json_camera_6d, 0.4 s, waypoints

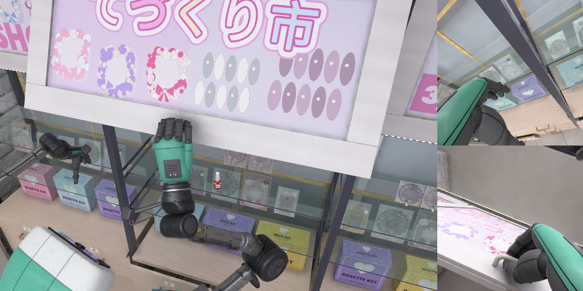R -114 -45 773, -6 -70 71, -5 -71 -71, 0, tips 14 42 123, 18 53 123, 4 47 122, -12 47 119, -27 57 108. L -516 95 1314, -2 82 58, -6 58 -81, 96, tips 15 12 123, 21 -106 124, 4 -106 125, -13 -107 122, -28 -104 102. Camera 965, 1 -81 -59
{"right": {"position": [-0.114, -0.045, 0.773], "rotation": [-0.997, 0.080, -0.012, -0.048, -0.707, -0.705], "gripper": 0.000, "thumb": [0.014, 0.042, 0.123], "index": [0.018, 0.053, 0.123], "middle": [0.004, 0.047, 0.122], "ring": [-0.012, 0.047, 0.119], "little": [-0.027, 0.057, 0.108]}, "left": {"position": [-0.516, 0.095, 1.314], "rotation": [0.998, 0.049, -0.042, -0.062, 0.577, -0.814], "gripper": 0.096, "thumb": [0.015, 0.012, 0.123], "index": [0.021, -0.106, 0.124], "middle": [0.004, -0.106, 0.125], "ring": [-0.013, -0.107, 0.122], "little": [-0.028, -0.104, 0.102]}}

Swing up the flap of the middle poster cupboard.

{"right": {"position": [-0.139, -0.042, 0.669], "rotation": [-0.996, 0.086, -0.014, -0.050, -0.688, -0.724], "gripper": 0.000, "thumb": [0.021, 0.079, 0.100], "index": [0.020, 0.037, 0.115], "middle": [0.005, 0.042, 0.119], "ring": [-0.012, 0.048, 0.119], "little": [-0.027, 0.056, 0.109]}, "left": {"position": [-0.516, 0.096, 1.313], "rotation": [0.998, 0.046, -0.042, -0.062, 0.583, -0.810], "gripper": 0.096, "thumb": [0.015, 0.012, 0.123], "index": [0.021, -0.106, 0.124], "middle": [0.004, -0.106, 0.125], "ring": [-0.013, -0.107, 0.122], "little": [-0.028, -0.104, 0.102]}}
